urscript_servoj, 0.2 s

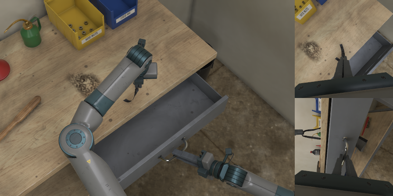R joints 42 19 -67 110 -152 37 -70, 575 184 796, 42 84 -34, -17 -29 -94, 13. L joints 107 43 -96 77 92 -88 41, 751 355 1017, 24 3 -97, 12 -99 0, 2. Torso joints 603. Camera -160 271 2427, 52 3 -86, 8 -100 2
servoj([0.7254, 0.3236, -1.1758, 1.9129, -2.6545, 0.6482, -1.2130]) # right
rq_move(229) # right
servoj([1.8740, 0.7480, -1.6756, 1.3451, 1.6018, -1.5349, 0.7133]) # left
rq_move(252) # left
set_torso([0.603])

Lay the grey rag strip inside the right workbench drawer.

servoj([0.6992, 0.3885, -1.1853, 2.0064, -2.6603, 0.6587, -1.2246]) # right
rq_move(254) # right
servoj([1.8836, 0.7454, -1.6674, 1.3801, 1.6486, -1.5951, 0.7508]) # left
rq_move(255) # left
